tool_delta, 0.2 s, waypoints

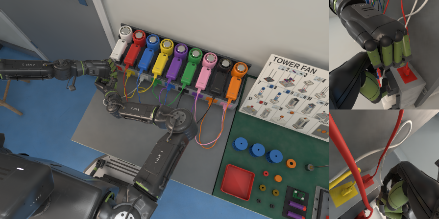R -241 878 471, 12 5 99, -85 52 8, 0, tips 18 40 106, 19 50 107, 7 45 63, -10 43 56, -22 42 51. L -228 854 504, 39 50 77, -89 -1 46, 2, tips 17 -33 107, 22 -56 108, 7 -45 63, -10 -43 56, -22 -41 51. Base. Camera 951, 1 95 32, 100 -1 0

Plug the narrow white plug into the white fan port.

R501499500500500500501t500509495i502492495m500500500r501500500l501499501 L499499502500500500499t501488494i499510494m500500500r500500500l501501501 B500500500
